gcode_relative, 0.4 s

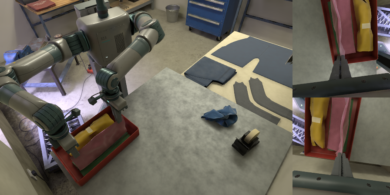R 642 -469 164, 0 0 -100, 98 20 0, 3. L 593 -236 165, 0 0 -100, -98 -20 0, 3. Base. Camera 1130 -391 887, -58 35 -73, 56 83 -5

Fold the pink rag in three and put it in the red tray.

T1 G91 G1 X17.7 Y3.2 Z-18.4 A0.0 B0.0 C0.0 S3.3
T2 G91 G1 X17.1 Y2.9 Z-18.3 A0.0 B0.0 C0.0 S3.2
